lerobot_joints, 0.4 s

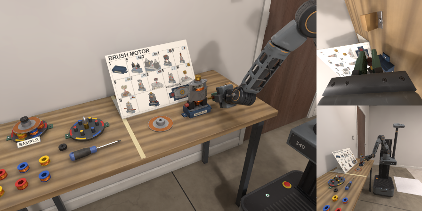R joints 44 31 127 -119 48 68, 308 -410 61, -3 -88 -48, 1 48 -88, 15. Torso joints 433. Base. Camera 912 314 634, -32 -77 -56, -90 42 -6
{"j1.pos": 43.9, "j2.pos": 30.7, "j3.pos": 126.9, "j4.pos": -119.1, "j5.pos": 48.3, "j6.pos": 67.6, "grip.pos": 16, "t1.pos": 433.2, "forward.pos": 0.0, "left.pos": 0.0, "turn_left.pos": 0.0}

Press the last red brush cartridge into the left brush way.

{"j1.pos": 43.9, "j2.pos": 31.7, "j3.pos": 125.5, "j4.pos": -118.9, "j5.pos": 48.2, "j6.pos": 67.4, "grip.pos": 0, "t1.pos": 433.2, "forward.pos": 0.0, "left.pos": 0.0, "turn_left.pos": 0.0}
